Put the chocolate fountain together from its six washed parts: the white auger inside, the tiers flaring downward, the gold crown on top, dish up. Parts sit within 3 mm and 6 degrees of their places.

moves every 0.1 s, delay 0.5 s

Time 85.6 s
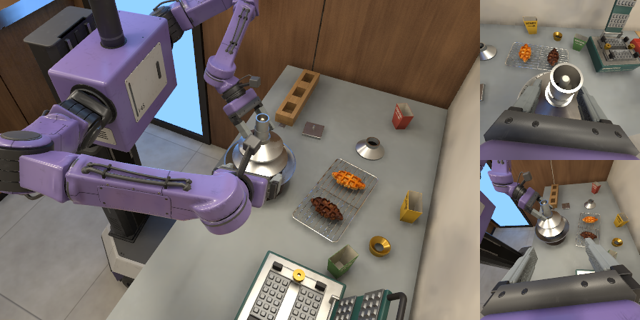C549 R507646374526561574595496470094e411611352 L516682440556566450433500426070e505619545

L534450538500495500500
L549460537500494500500
L559469535500493500500
L566482532500492500500
L570494530500491500500
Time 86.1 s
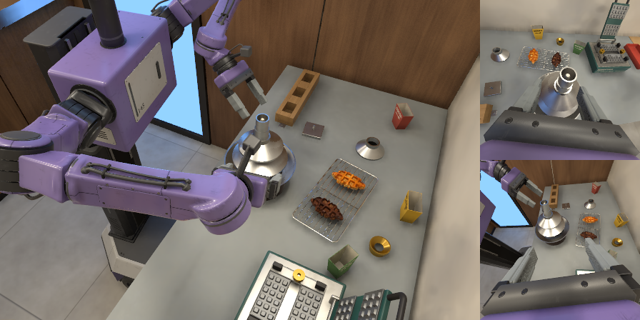C549 R507646374526561574595496470094e411611352 L512662452558565451435500424070e496614561

L571508526500491500500
L571519523500491500500
L569529518500492499500
L567536515500492499500e515518491
L564542512500492499500
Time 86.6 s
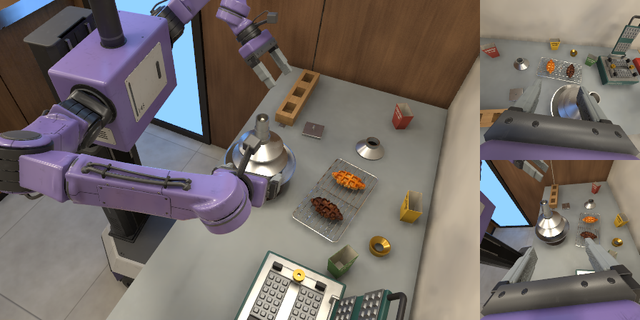C549 R507646374526561574595496470094e411611352 L534651466562565456442500418070e490619573

L562546510500492499500
L560550507500493499500
L557553505500493499500
L555555504500494499500
L554555503500494499500
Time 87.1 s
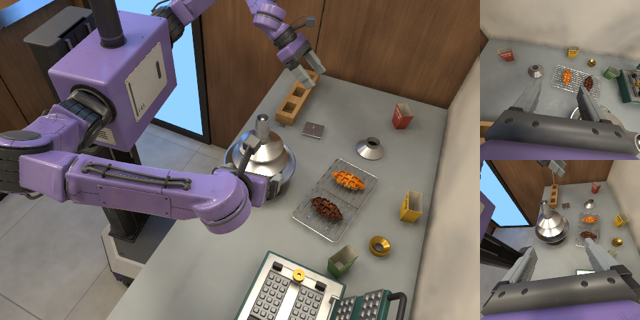C549 R507646374527561574595496470094e410611352 L560661473566566463451500413070e494625572

L553556503500494499500
L553556502500494499500
L552557502500494499500
L551557501500494499500
L547555500500494499500
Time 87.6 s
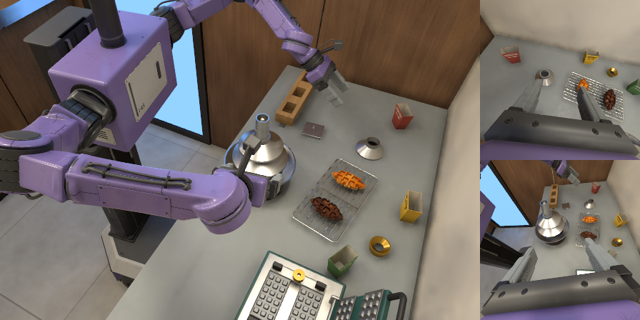C549 R507646374527561574595496470094e410611352 L583681476569565470460500408070e502632564

L541550499499495500500
L530540498
L520529498
L511519498500499499500
L505511498
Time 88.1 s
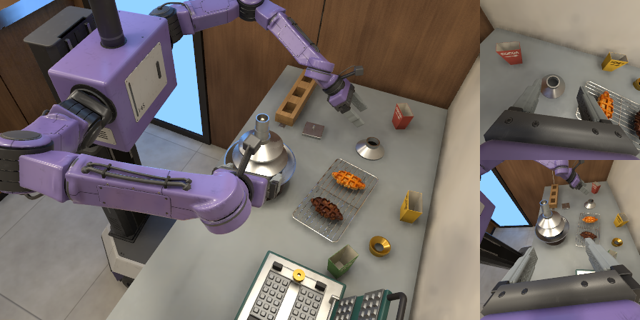C549 R507646374527561574595496470094e410611352 L604703477572565476467501405070e509643550

L502506498
hold
hold
L500500499
hold
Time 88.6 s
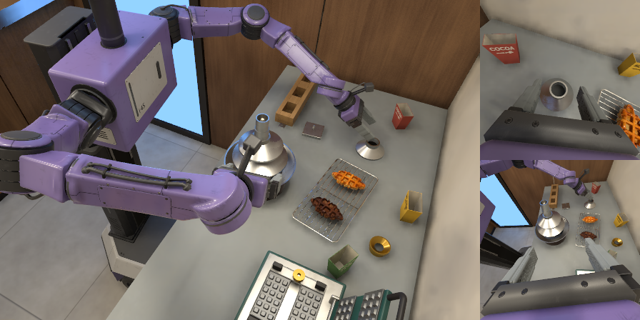C549 R507646374526561574595496470094e411611352 L612714477573565477470500405070e511650541

hold
L503506499
L506513498
L510522496
L512525495499500500500
L511524495
L509519497
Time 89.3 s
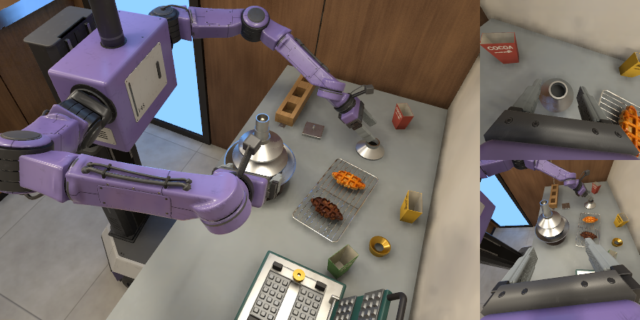C549 R507646374526561574595496470094e411611352 L613715477573565478471500404070e511651539

L506512498
L504507499
L502504499
hold
hold
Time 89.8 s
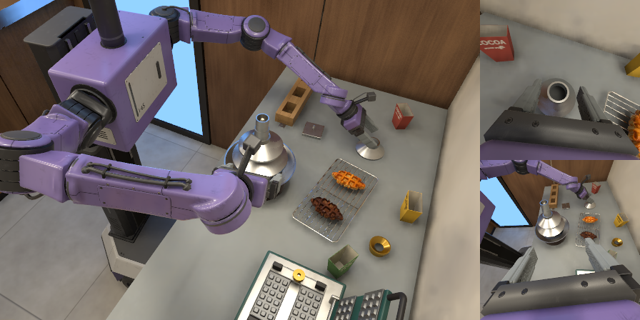C549 R507646374526561574595496470094e411611352 L616723475573565477471500404070e511658531

hold
L500500500500500500460
L500500500500500500460
L500500500500500500460
L500500500500501500490
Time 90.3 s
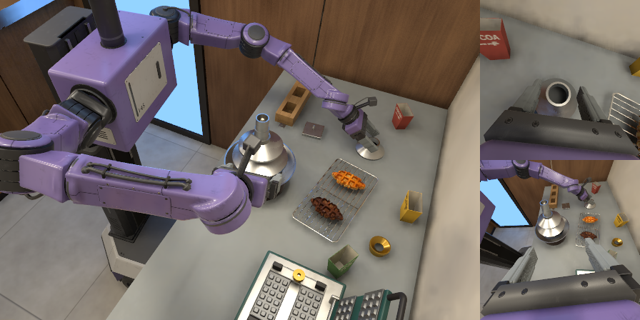C549 R507646374526561574595496470094e411611352 L618726475573565477471499404070e511660529

L500498500500501500490
L500490500500501500490
L498479500
L490463497500502500500
L478451493500504500500
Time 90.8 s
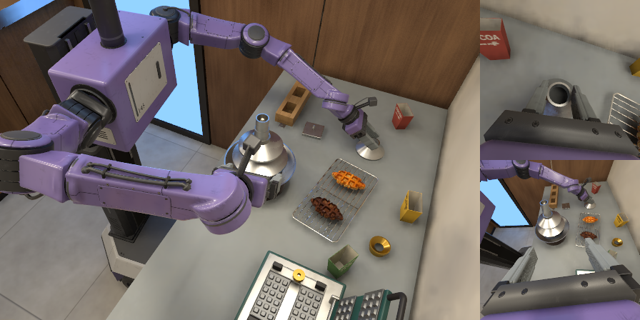C549 R507646374526561574595496470094e411611352 L618726475573565477470500404045e511661529

L464446488500506500500
L453447484500507500500
L445450482500507501500
L442451481500508501500
L441452480500507501500
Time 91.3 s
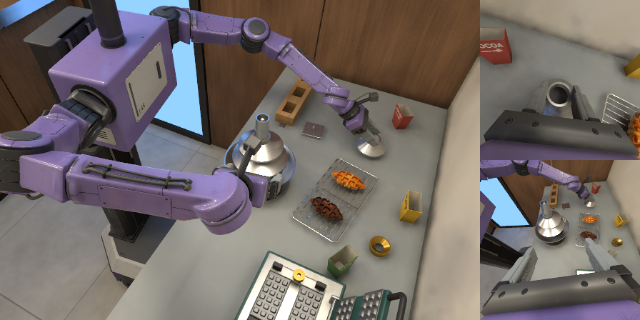C549 R507646374526561574595496470094e411611352 L617719474573564476469500405045e511657532

L441452480500507500500e489473526
L441452480500507500500
L441452480500507500500
L442452481500507501500
L442452480500508501500
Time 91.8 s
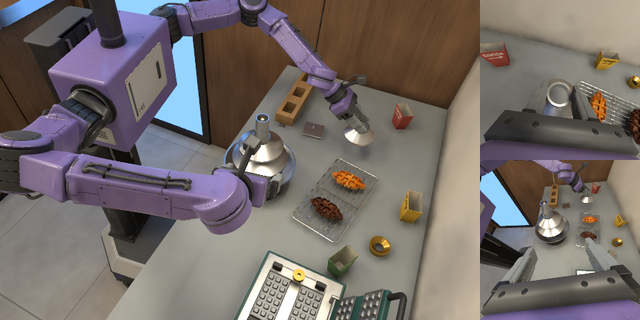C549 R507646374526561574595496470094e411611352 L598699468570564470460500408045e510642547

L442451480500508500500
L441452480500508500500
L440453480500507500500
L439455480500507501500
L437458479501507501500
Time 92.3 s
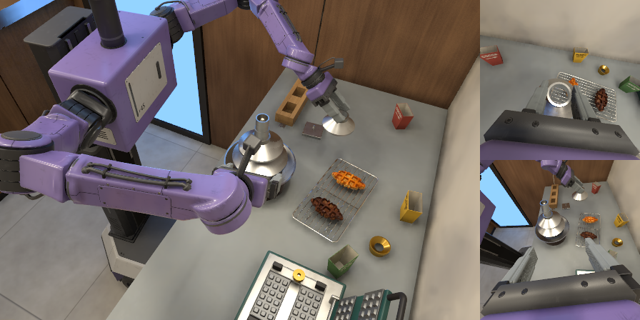C549 R507646374526561574595496470094e411611352 L574678459567564463451499413045e505629556

L435461478501507500500
L432467477500508500500
L431473477500508500500
L433483478500507501500
L439492480500506500500
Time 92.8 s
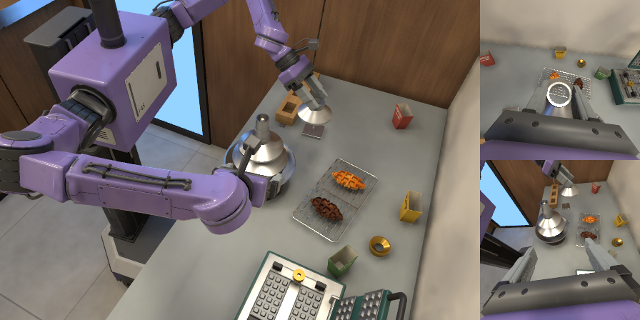C549 R507646374526561574595496470094e411611352 L551660451563564456443499418045e500619558

L453501484500505500500
L468507489
L483509494
L492508498
hold
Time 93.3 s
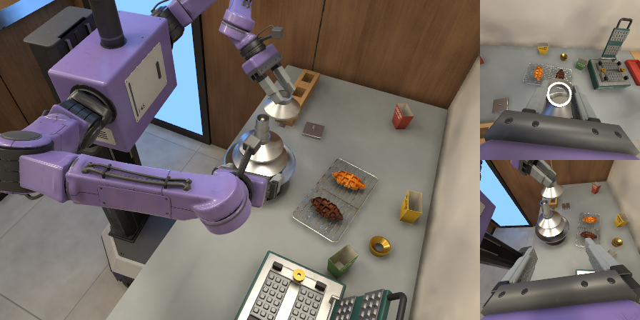C549 R507646374526561574595496470094e411611352 L525651443558565451436500423045e497611554

hold
hold
hold
L500506499
L500514499
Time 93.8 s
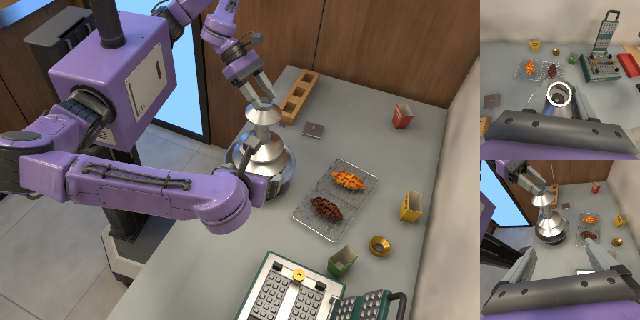C549 R507646374526561574595496470094e411611352 L517653440557564449434500425045e497609551

L499522499
L499526499
L499524500
L500519500
L500512500
L500507500
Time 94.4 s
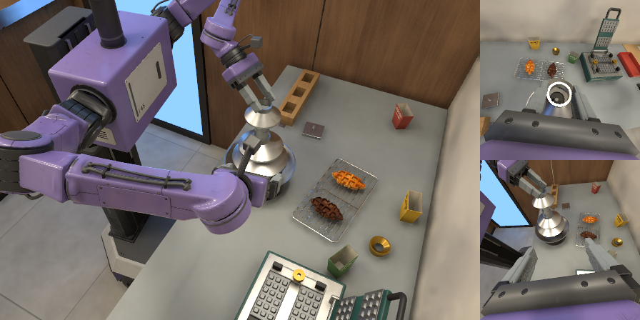C549 R507646374526561574595496470094e411611352 L517656440557565449434500425045e498610550

hold
L500502501
hold
hold
hold
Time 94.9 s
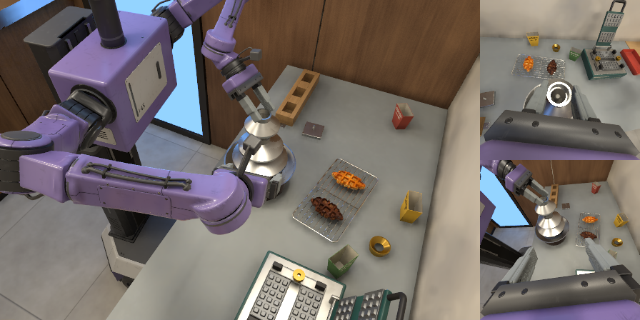C549 R507646374526561574595496470094e411611352 L517664439557564449433500425045e500612549

hold
L499508500
L499515500
L499520500
L500519500
L500515500
L500511500
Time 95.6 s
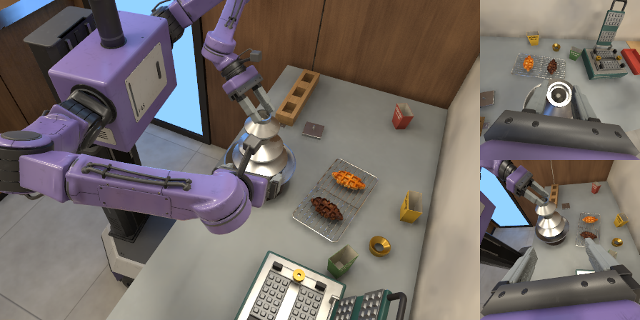C549 R507646374526561574595496470094e411611352 L517664439557564449434500425045e500613549

hold
hold
hold
hold
L500501500500500500525
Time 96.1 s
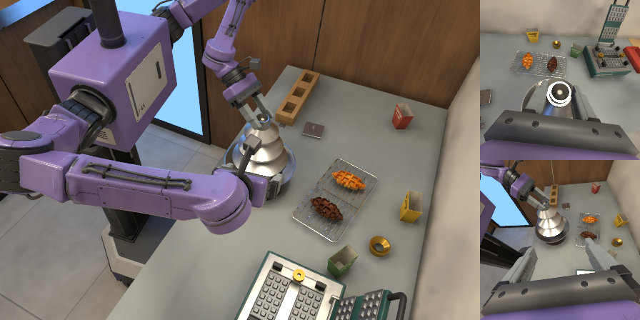C549 R507646374526561574595496470094e411611352 L517671439557564449434500425045e502615547

hold
L500500500
hold
L498496502
L495491505
L491482512
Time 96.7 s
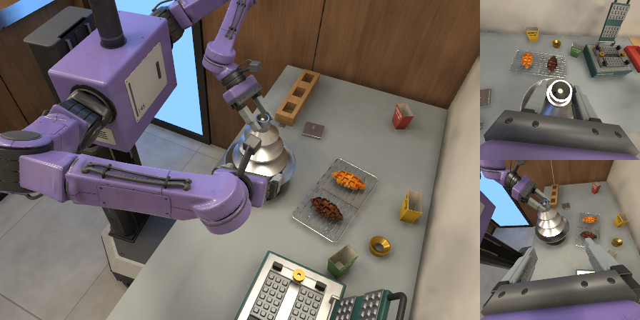C549 R507646374526561574595496470094e411611352 L517672439557564449434500425070e502615547

L489472520
L494467528
L507466534
L518471536
L524477533
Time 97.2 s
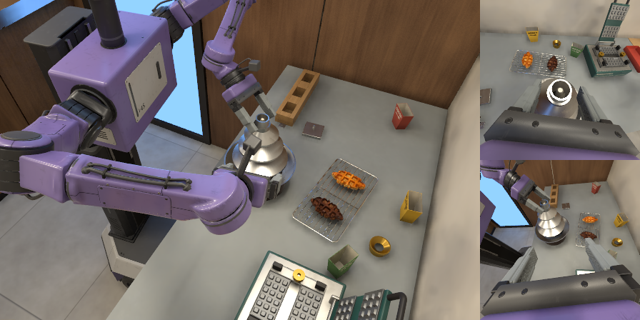C549 R507646374526561574595496470094e411611352 L516671440557564449433500425070e502615547

L523483527500500501500
L518488519
L512492513
L507495508
L504497505
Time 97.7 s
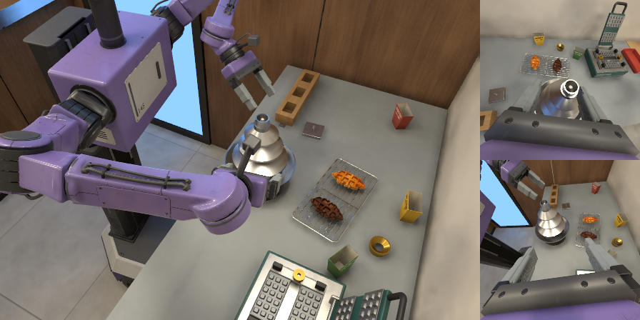C549 R507646374526561574595496470094e411611352 L518658453557564449433500425070e495615564

hold
hold
hold
hold
B500500504
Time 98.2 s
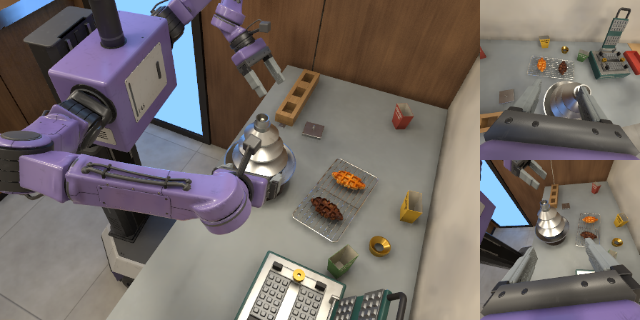C549 R507646374526561574595496470094e411611352 L523655458557565449433499425070e492618570

B500500516
B500500533
R501500502 L501500502 B501500550
B501500561
R502500503 B501500569
B501500571
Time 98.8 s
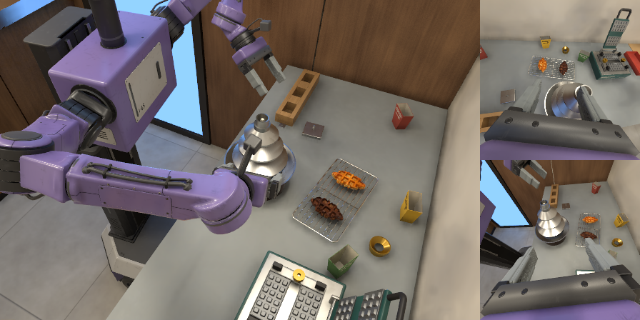C549 R508646375525561575596496471094e412611352 L523655460557565450435499424070e490618572

B501500569
L499500500 B501500561
B500500549
B500500534
R499500498 B500500516
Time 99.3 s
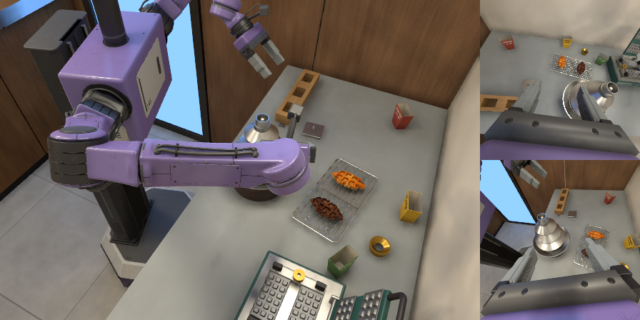C549 R529646401509561579600496492094e440611357 L525655487567565463452499412070e468618589

R498500497 L500499497
R499500497
L500500498
hold
hold
